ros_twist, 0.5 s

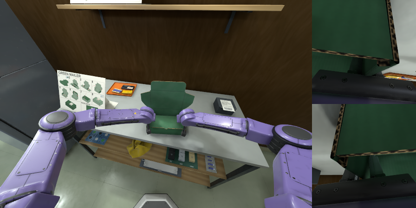R 581 -187 36, 57 -12 -81, 7 99 -10, 25. L 598 50 28, 56 -2 -83, 7 100 2, 13. Base. Head 0 44. Camera 130 1 620, 72 0 -69, 0 -100 0

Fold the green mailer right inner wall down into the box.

right_twist: {linear: {x: 0.000, y: -0.004, z: -0.031}, angular: {x: -0.08, y: 0.02, z: 0.00}}
right_gripper: {position: 0.015}
left_twist: {linear: {x: 0.000, y: 0.000, z: 0.000}, angular: {x: 0.00, y: 0.00, z: 0.00}}
left_gripper: {position: 0.008}
cmd_vel: {linear: {x: 0.000, y: 0.000}, angular: {z: 0.002}}
head: {pan: 0.00, tilt: 0.00}
